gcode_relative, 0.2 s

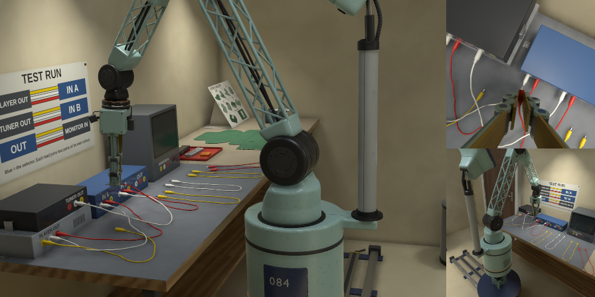R -29 -600 937, 2 -10 -99, -96 -28 1, 11. Base. Camera 1545 311 1434, -92 -31 -23, -31 95 -5

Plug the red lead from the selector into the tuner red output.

G91 G1 X43.6 Y-1.2 Z1.3 A0.2 B0.3 C-5.2 S0.0
